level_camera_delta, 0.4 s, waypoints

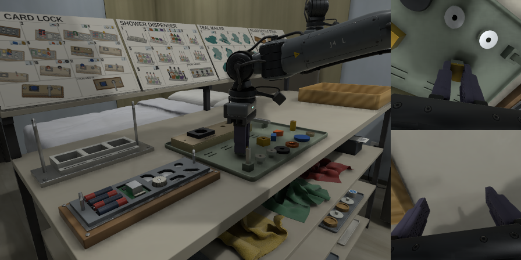R 494 49 1113, 0 100 0, -73 0 -69, 94. L 115 242 629, 0 100 0, -45 0 -89, 19. Base. Camera 271, -1 29 96, 100 3 0

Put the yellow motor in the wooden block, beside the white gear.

R500500500 L485449488500502500491 B500500500
